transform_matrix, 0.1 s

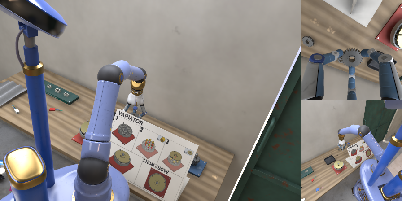R 473 323 148, 0 0 -100, -38 92 0, 51, tips 0 -33 146, 29 18 146, -29 17 146. Base. Camera -274 -616 1130, 54 60 -59, 79 -59 12
matrix: -0.925 -0.380 0.002 0.473 -0.380 0.925 -0.002 0.323 -0.001 -0.002 -1.000 0.148; gripper: 0.051; thumb: 0.000 -0.033 0.146; index: 0.029 0.018 0.146; middle: -0.029 0.017 0.146
base: 0.000 0.000 0.000

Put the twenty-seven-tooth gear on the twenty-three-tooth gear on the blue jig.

matrix: -0.922 -0.386 0.002 0.497 -0.386 0.922 -0.002 0.277 -0.001 -0.003 -1.000 0.148; gripper: 0.036; thumb: 0.000 -0.021 0.142; index: 0.014 0.010 0.141; middle: -0.013 0.007 0.140
